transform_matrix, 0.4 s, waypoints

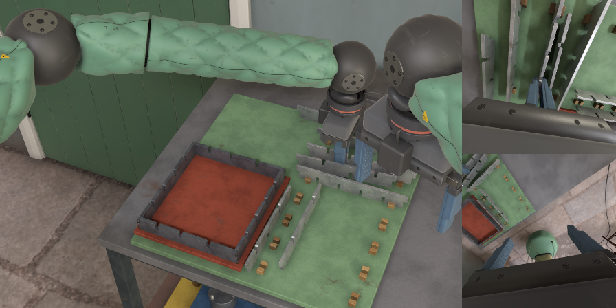R 730 -123 1069, 0 0 -100, 0 -100 0, 110. L 968 144 784, 0 1 -100, -94 -34 0, 5. Camera 212 -398 1708, 47 53 -70, 71 -70 -5
right matrix: 1.000 0.000 -0.002 0.730 0.000 -1.000 -0.001 -0.123 -0.002 0.001 -1.000 1.069; gripper: 0.110
left matrix: 0.344 -0.939 -0.004 0.968 -0.939 -0.344 0.007 0.144 -0.008 0.001 -1.000 0.784; gripper: 0.005

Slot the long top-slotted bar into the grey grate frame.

right matrix: 1.000 0.000 -0.001 0.729 0.000 -1.000 -0.001 -0.123 -0.001 0.001 -1.000 1.070
left matrix: 0.385 -0.923 -0.002 0.960 -0.923 -0.385 0.007 0.146 -0.007 -0.001 -1.000 0.839; gripper: 0.000
